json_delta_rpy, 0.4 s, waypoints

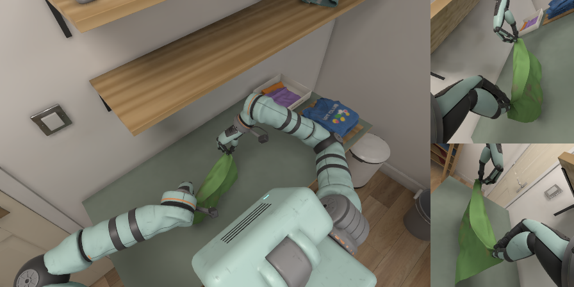R 454 -214 1044, 0 0 -100, 51 86 0, 0, tips 12 30 105, 16 40 105, 4 41 105. L 386 -11 1042, 0 0 -100, -87 50 0, 0, tips 12 -36 103, 17 -45 105, 3 -44 104. Base. Camera 63 92 1720, 52 -34 -78, -62 -78 -7

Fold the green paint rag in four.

{"right": {"position": {"x": -12.7, "y": -12.1, "z": 24.1}, "rotation": {"roll": -0.1, "pitch": 0.0, "yaw": 2.1}, "thumb": {"thumb_x": 2.7, "thumb_y": 17.2, "thumb_z": -5.9}, "index": {"index_x": 0.1, "index_y": -9.0, "index_z": -4.1}, "middle": {"middle_x": 0.2, "middle_y": -4.1, "middle_z": -2.0}}, "left": {"position": {"x": -21.8, "y": -14.3, "z": 25.2}, "rotation": {"roll": 0.1, "pitch": 0.4, "yaw": 2.6}, "thumb": {"thumb_x": 1.3, "thumb_y": -4.2, "thumb_z": -1.4}, "index": {"index_x": 0.0, "index_y": 4.4, "index_z": -1.7}, "middle": {"middle_x": 0.0, "middle_y": -0.8, "middle_z": 0.1}}, "base": {"forward": 0.0, "left": 0.2, "turn_left": 0.0}}
